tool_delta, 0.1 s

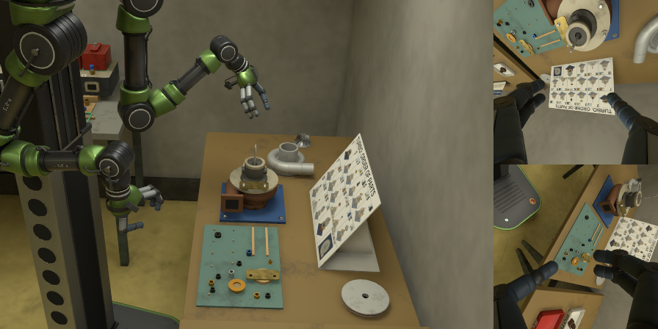R -225 931 1203, 45 77 45, 56 -64 53, 46, tips 0 -32 130, 12 31 131, -12 31 131. L 79 828 1673, 42 82 -38, 45 18 88, 92, tips 0 56 145, 12 -54 147, -12 -54 147. Base. Camera 1184, 2 53 85, 100 -4 0

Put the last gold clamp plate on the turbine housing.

R500500500500500500501t500500500i500500500m500500500 L500500500500500500501t500500500i500500500m500500500 B497515438
